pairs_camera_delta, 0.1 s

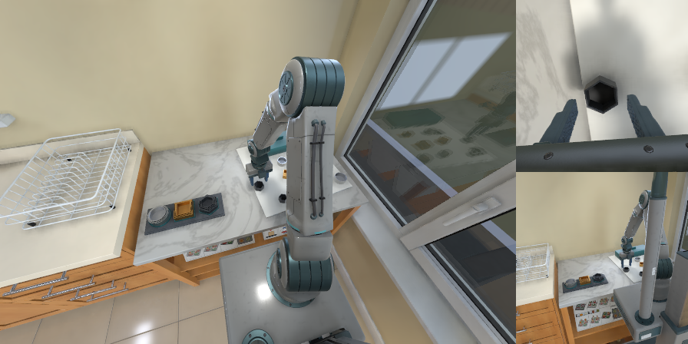R 5 42 830, 0 63 78, 94 -28 22, 61. Base. Head -15 51. Camera 735, 0 -64 -77

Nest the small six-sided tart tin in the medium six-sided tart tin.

position x=+0 y=+4 z=+3 rotation rx=+0.0 ry=+0.1 rz=+0.0 grip=-4 | base forward=+0 left=+0 turn_left=+0.0 | head pan=+0.1 tilt=+0.0
